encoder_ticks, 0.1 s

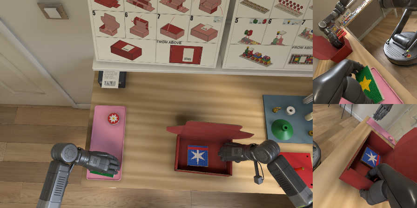R joints 79 26 -74 70 97 -70 -52, 562 -76 26, 0 -9 -100, 1 100 -9, 5, tips 14 36 123, 21 55 124, 5 56 124, -12 57 122, -28 57 109. L joints 64 72 -55 76 117 -91 -91, 434 441 68, 0 0 -100, 4 100 0, 96, tips 15 11 124, 21 -102 125, 4 -101 126, -13 -101 122, -28 -96 107. Torso joints 208. Base. Camera 369 202 1163, 33 6 -94, 16 -99 -1
2945,2346,1201,2846,3146,1252,1453,5,14,36,123,21,55,124,5,56,124,-12,57,122,-28,57,109,2773,2866,1423,2914,3374,1009,1016,96,15,11,124,21,-102,125,4,-101,126,-13,-101,122,-28,-96,107,208,0,0,2048

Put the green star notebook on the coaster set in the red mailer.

2940,2345,1199,2845,3146,1255,1452,0,17,56,116,20,48,121,4,53,122,-12,54,121,-27,56,109,2816,2836,1398,2993,3366,1052,1130,82,16,-6,127,21,-93,127,4,-97,126,-12,-98,122,-28,-96,107,208,0,0,2048
